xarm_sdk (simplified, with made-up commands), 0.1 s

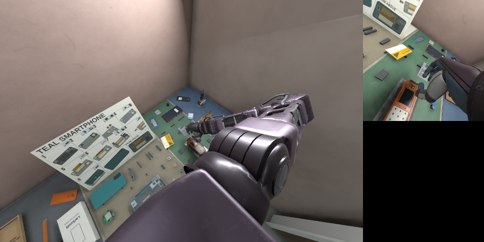R 292 -311 70, -5 14 -99, 100 -5 -6, 7, tips 15 25 91, 15 53 92, 6 36 62, -8 34 55, -18 32 50. Base. Camera 100 -52 709, 40 -38 -84, -69 -72 0
arm.set_servo_cartesian([291.8, -311.2, 69.5, -176.7, -8.1, 86.7])
arm.set_gripper_position(77)
arm.move_thumb(14.9, 24.9, 90.7)
arm.move_index(15.0, 53.5, 91.9)
arm.move_middle(5.6, 36.1, 62.2)
arm.move_ring(-8.0, 34.1, 55.3)
arm.move_little(-17.8, 32.5, 49.7)
base.move(0.0, 0.0, 0.0)

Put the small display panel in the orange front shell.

arm.set_servo_cartesian([292.2, -311.5, 79.3, -176.6, -8.2, 86.7])
arm.set_gripper_position(79)
arm.move_thumb(15.0, 25.0, 90.7)
arm.move_index(15.0, 53.5, 91.8)
arm.move_middle(5.6, 36.2, 61.9)
arm.move_ring(-8.0, 34.0, 55.3)
arm.move_little(-17.4, 32.6, 49.0)
